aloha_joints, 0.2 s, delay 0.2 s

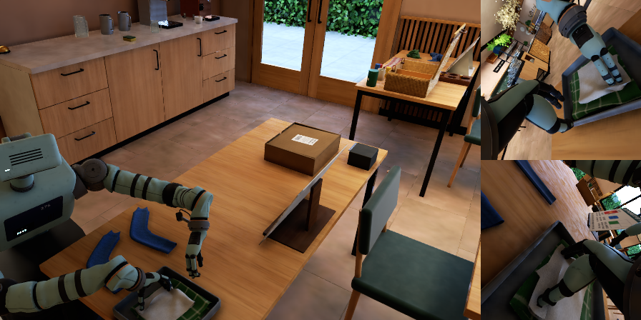R joints 105 21 -57 60 112 -76 -20, 642 123 22, 14 2 -99, -7 100 1, 81, tips 13 -9 103, 18 89 104, 4 88 105. L joints 81 55 -18 80 107 -96 -4, 712 236 105, 21 2 -98, -51 86 -9, 33, tips 9 -18 104, 18 -67 105, 3 -60 105. Torso joints 54. Base. Camera 1350 -315 968, -57 65 -50, 75 67 2
[1.418, 0.967, -0.320, 1.388, 1.872, -1.678, -0.068, 0.41, 0.009, -0.018, 0.104, 0.018, -0.067, 0.105, 0.003, -0.060, 0.105, 1.825, 0.368, -0.989, 1.048, 1.953, -1.332, -0.346, 1.00, 0.013, -0.009, 0.103, 0.018, 0.089, 0.104, 0.004, 0.088, 0.105, 0.054, 0.000, 0.000, 0.000]

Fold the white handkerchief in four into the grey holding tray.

[1.403, 0.993, -0.311, 1.426, 1.892, -1.684, -0.049, 0.40, 0.009, -0.019, 0.104, 0.018, -0.068, 0.106, 0.003, -0.060, 0.105, 1.860, 0.385, -1.018, 1.058, 1.988, -1.337, -0.326, 1.00, 0.013, -0.009, 0.103, 0.018, 0.089, 0.104, 0.004, 0.088, 0.106, 0.054, 0.000, 0.000, 0.000]
